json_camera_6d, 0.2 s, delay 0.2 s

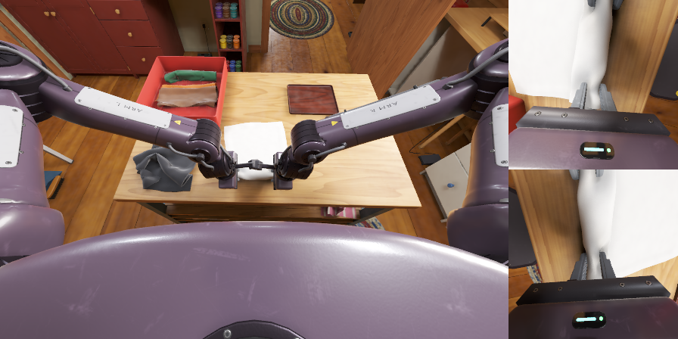R 72 21 647, -14 16 98, 0 -99 16, 24. L -65 18 649, 14 16 98, 1 99 -16, 24. Base. Head 0 63. Camera 604, 0 -46 -89
{"right": {"position": [0.072, 0.021, 0.647], "rotation": [-0.990, -0.027, -0.138, 0.004, -0.987, 0.162], "gripper": 0.024}, "left": {"position": [-0.065, 0.018, 0.649], "rotation": [0.990, -0.029, -0.137, 0.007, 0.987, -0.161], "gripper": 0.024}, "base": [0.000, 0.000, 0.000], "head": [-0.001, 1.100]}

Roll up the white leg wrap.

{"right": {"position": [0.072, 0.023, 0.647], "rotation": [-0.990, -0.028, -0.139, 0.005, -0.986, 0.164], "gripper": 0.017}, "left": {"position": [-0.064, 0.021, 0.650], "rotation": [0.990, -0.030, -0.137, 0.006, 0.985, -0.171], "gripper": 0.017}, "base": [0.000, 0.000, 0.000], "head": [0.000, 1.099]}
